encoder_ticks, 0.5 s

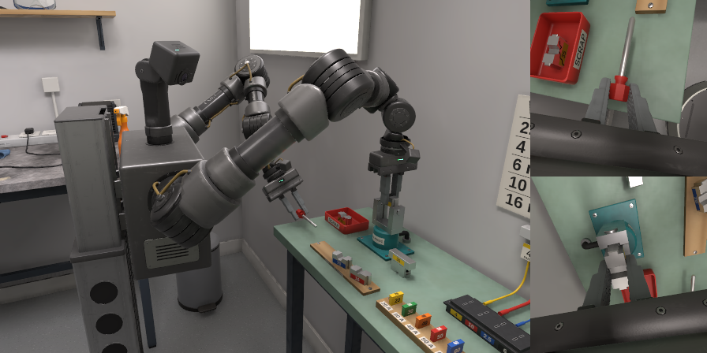R joints 134 14 -131 82 -70 45 55, 579 -212 988, 0 0 -100, -100 -8 0, 20. L joints 127 12 -119 136 -32 -25 115, 421 -19 886, 37 -54 -76, -92 -8 -39, 22. Torso joints 555. Base. Camera 7 -975 1363, 29 90 -33, 95 -31 -1
3571,2212,559,2976,1248,2564,2671,20,3488,2179,698,3599,1679,1761,3353,22,555,0,0,2048

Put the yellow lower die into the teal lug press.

3567,2222,567,2986,1253,2555,2678,0,3488,2179,698,3600,1679,1761,3353,0,555,0,0,2048
